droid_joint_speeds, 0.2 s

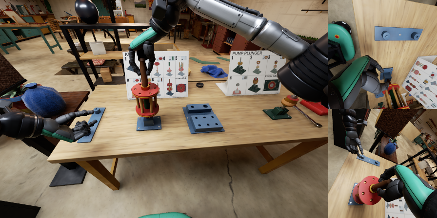R joints 113 23 -81 76 109 -72 -17, 559 29 1076, -1 -1 -100, 33 95 -1, 17, tips 15 32 124, 23 63 124, 6 65 125, -10 40 59, -21 40 54. L joints 53 99 -53 130 -76 34 -23, 478 239 933, 68 -72 -14, 9 -11 99, 18, tips 15 -24 125, 15 -70 126, 6 -43 74, -10 -40 66, -22 -39 59. Torso joints 195. Base. Head -5 32. Camera 170 -8 1247, 73 -7 -68, -9 -100 2

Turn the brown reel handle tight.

[0.48, 0.13, -0.52, 0.74, -1.05, 0.23, 2.74, 0.98, 0.000, 0.008, -0.005, 0.000, -0.005, 0.000, 0.000, -0.005, -0.006, 0.000, 0.002, -0.007, 0.000, 0.003, -0.006, -0.01, -0.01, 0.00, -0.01, -0.02, 0.00, 0.01, 0.81, 0.000, 0.000, 0.000, 0.000, 0.000, 0.000, 0.000, 0.000, 0.000, 0.000, 0.000, 0.000, 0.000, 0.000, 0.000, 0.002, 0.000, 0.000, 0.00, 0.00, 0.00]
